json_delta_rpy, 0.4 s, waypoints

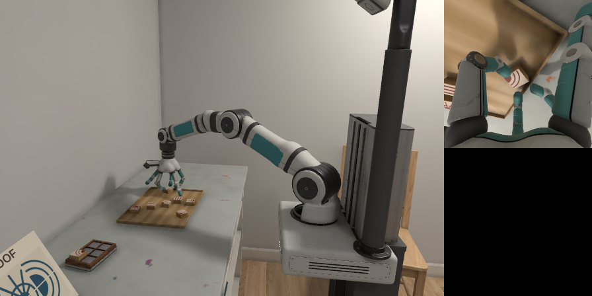R 655 -402 21, 0 0 -100, -50 -86 0, 45, tips 0 -31 133, 111 -36 131, 18 25 132, -18 25 133, -111 -36 131. Base. Camera 222 977 566, 13 -96 -24, -99 -14 1

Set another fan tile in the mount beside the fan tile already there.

{"arm": {"position": {"x": 0.5, "y": 0.2, "z": -2.3}, "grip": 0.20, "thumb": {"thumb_x": 0.0, "thumb_y": 7.4, "thumb_z": 0.0}, "index": {"index_x": 1.4, "index_y": -0.2, "index_z": -1.4}, "middle": {"middle_x": -3.7, "middle_y": -5.4, "middle_z": 0.1}, "ring": {"ring_x": 5.0, "ring_y": -6.7, "ring_z": 0.1}, "little": {"little_x": -1.4, "little_y": -0.2, "little_z": -1.4}}}
